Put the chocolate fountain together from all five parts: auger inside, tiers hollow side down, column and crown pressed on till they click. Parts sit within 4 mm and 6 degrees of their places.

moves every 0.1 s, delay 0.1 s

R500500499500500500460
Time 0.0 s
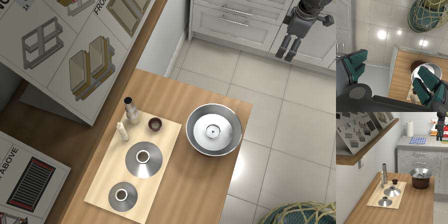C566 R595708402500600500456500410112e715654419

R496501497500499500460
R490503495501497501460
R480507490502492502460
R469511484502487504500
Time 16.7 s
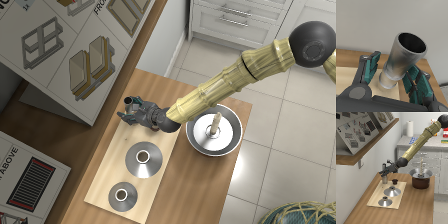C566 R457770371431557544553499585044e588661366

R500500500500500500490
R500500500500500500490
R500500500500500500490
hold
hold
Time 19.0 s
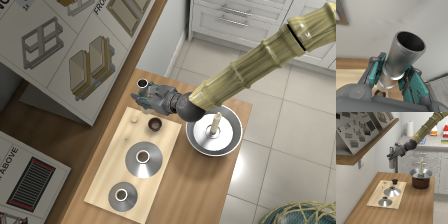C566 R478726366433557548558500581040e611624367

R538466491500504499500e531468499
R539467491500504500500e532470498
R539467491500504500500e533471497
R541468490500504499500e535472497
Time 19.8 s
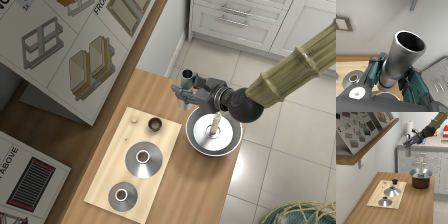C566 R513700357438557554565500576040e642600365

R547480489500503500500e537480497
R546486488500503500500e535484497
R539496489e525490498
R529505492500502499500e515494499
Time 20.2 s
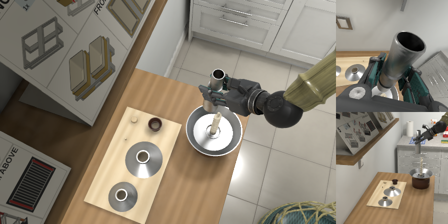C566 R532694352439556556567500574040e656593364

R515510496
R505512498
R500508499
hold
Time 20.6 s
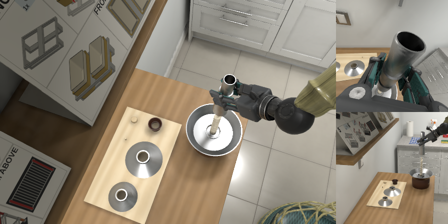C566 R536698351440557557568499573040e656593364

hold
hold
hold
R500506500
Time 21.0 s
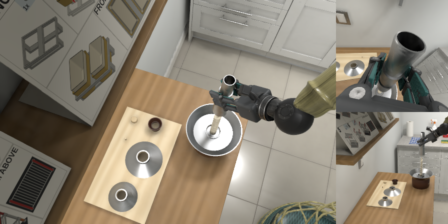C566 R536698351440557557569499573040e656593364

R501512500
R501518499
R500521499e485509506
R500527499e481513508
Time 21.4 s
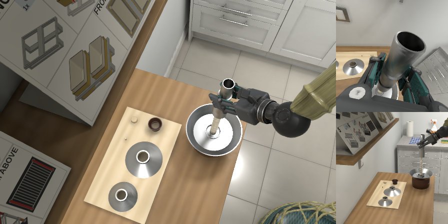C566 R536705351440557557569499573040e651595365

R500533500e477514507
R500538500e473517506
R500540499e471519506
R500541499e470521505
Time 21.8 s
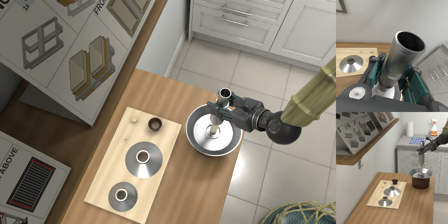C566 R536722351440557557569500573040e639603368

R500541500e471522505
R501541500e471524506
R501538499e473524506
R500529499
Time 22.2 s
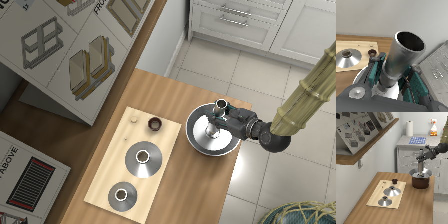C566 R536739351440557557569500573040e627613371

R500520499
R501509499
hold
hold
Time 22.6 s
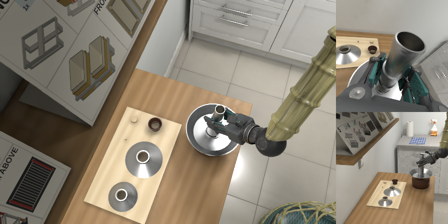C566 R536745351440557557569500573040e623617371

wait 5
R500499499
hold
hold
hold
hold
R500501500
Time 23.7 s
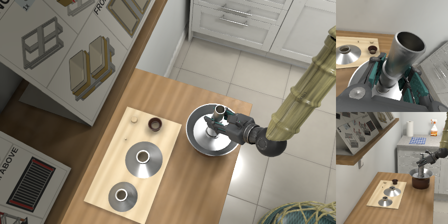C566 R536745351440557556569500573040e623616371

R500503500
R500504499
R500504499
R500504499
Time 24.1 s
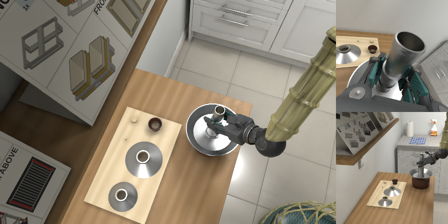C566 R536747351440557557569500573040e621618371

R500505500
R500505500
R500505500
R501505499
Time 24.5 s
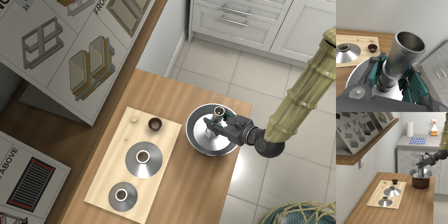C566 R536749351440557556569500573040e620619371

R501505499e497506503
R500507500
R500510500
R500511500
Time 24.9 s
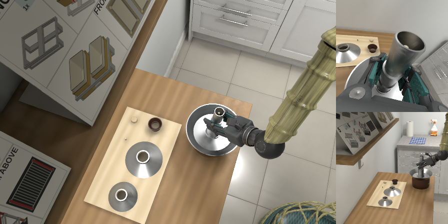C566 R536750351440556557569500573040e619620372

R500510500
hold
R500507500
hold
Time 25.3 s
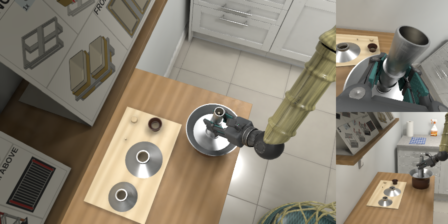C566 R536751351440556557569500573040e618621372

hold
R500502500
R500498500
R500497500
hold
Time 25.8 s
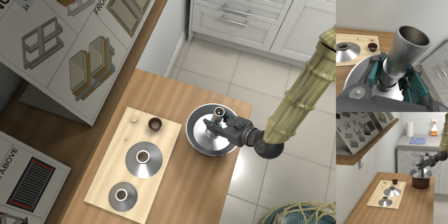C566 R536751351440557556569500573040e619621372

hold
R501499499
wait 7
R500499500500500500530
hold
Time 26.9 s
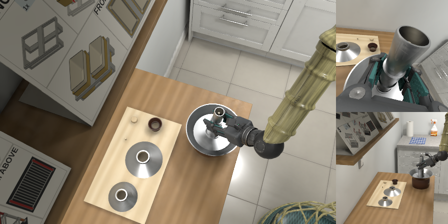C566 R536751351440557556569500573054e619620372

R501500499
hold
hold
hold
R503495497
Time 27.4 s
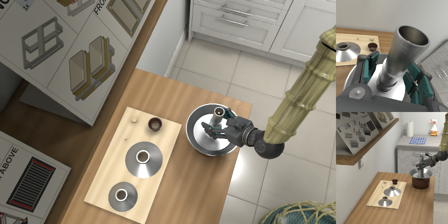C566 R536751351440557556569500573070e619620372

R508489492
R516483484
R521479477500499500500e512482491
R518478469500497500500e510482488
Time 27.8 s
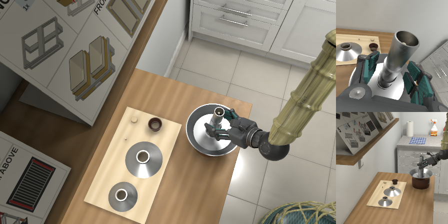C566 R542744344440557556568500573070e623614369

R511482464500497500500e502485482
R494491462500496500500e488493477
R478501462500495500500e476503476
R466511467500494500500e469512479
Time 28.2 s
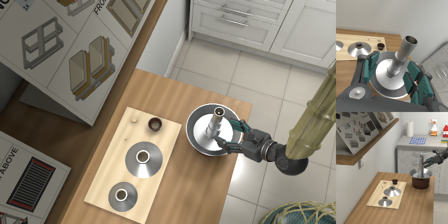C566 R542739331437557552564500577070e618611360

R460518474500493500510e469519484
R456521481500493500500e470522489
R455522486500492500500e472524492
R455523490500492500500e475525496
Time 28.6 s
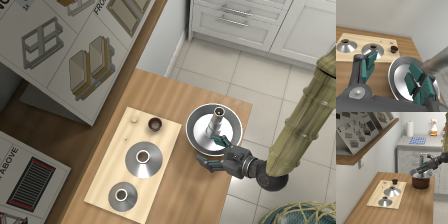C566 R524747320432557547557500582080e605620354

R455525494500492500500e477528499
R454526498500492500500e478529501
R455525502499493501500e480529501
R455526504499493501500e481530502
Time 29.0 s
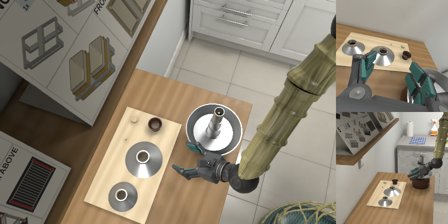C566 R505758318428557539547499588080e595632353

R457526507500494500500e483531503
R460525510500495500500e485530504
R465523511500496501500e487527504
R475516510500497501500e491520503
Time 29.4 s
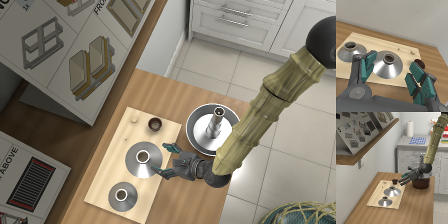C566 R485770322425557533540500592080e588645353

R485510507e495513503
R493504504500499500500
hold
hold
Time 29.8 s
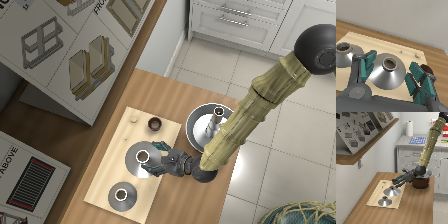C566 R481773324425557532539500592080e586648354

R501500500
hold
hold
R500500500
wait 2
R495504502
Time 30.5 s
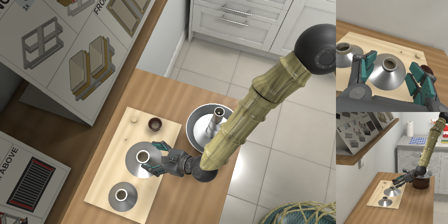C566 R481773324424557532539500592080e586648354

R488509504
R479516508
R474520510
R478517509
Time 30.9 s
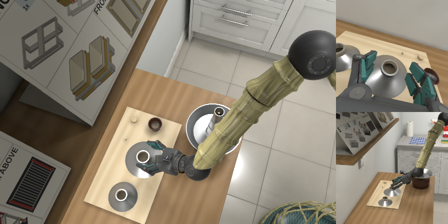C566 R471781328425558532539500592080e583655352

R485511505e494517501
R493504503e498509503
R499502501
hold
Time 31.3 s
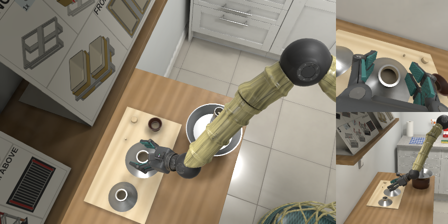C566 R469783329425557532539500592080e581659353

R500500499500500500460
R500499500500500500460
R500499500500500500460
R500499500500500500460
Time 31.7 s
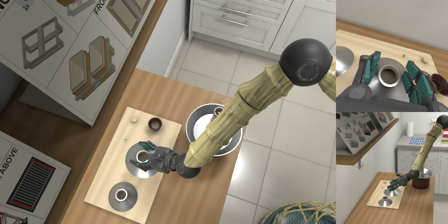C566 R469783329425558532539500592050e581659352

R499500499500500500490
R500500500500500500490
R500500500500500500490
hold
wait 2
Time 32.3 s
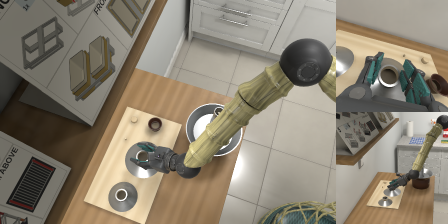C566 R468783329425557532539500592050e581659352

hold
R500493500
R501484500
R503469500500502500500
R506457501500503500500e513467498
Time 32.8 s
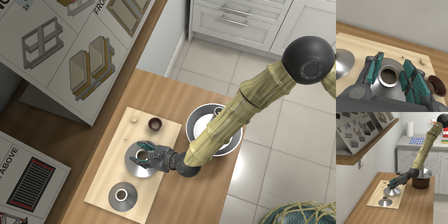C566 R469776329425557532540500592050e583653351

R509449503500504500500e517461498
R512447504500505500500e520458497
R516447505500506500500e522458496
R519449507500507500500e524459496
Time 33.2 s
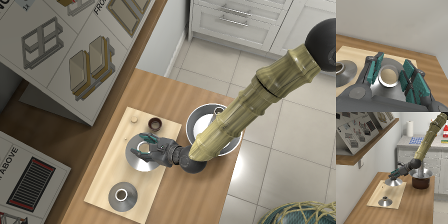C566 R474754331427557537546500589050e591636351

R522450509500507500500e527459497
R525451509500507500500e529461498
R529453510500508500500e531462499
R532456511500508500500e532464499
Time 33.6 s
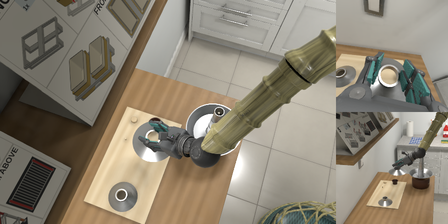C566 R487731335432557546556500583050e604619350

R534458512500508500500e534466500
R536460513500508500500e536468501
R539463514500508499500e537470503
R541466514501508499500e538472504
